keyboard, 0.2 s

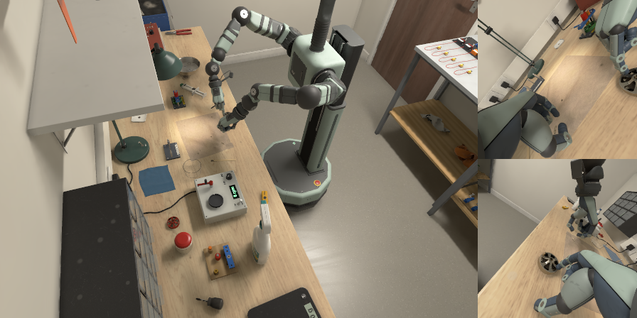R -57 1092 1187, 21 98 1, 4 0 -100, 41, tips 13 3 104, 12 76 105, 5 36 62, -8 34 55. L -35 1072 1017, -1 100 5, 98 0 19, 7, tips 15 -26 91, 15 -53 91, 5 -37 62, -9 -34 55. Base. Camera 1115, 2 79 62, 100 -2 0

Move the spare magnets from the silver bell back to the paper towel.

R> f1 x1 L> d9 r1 w17 k6 e13
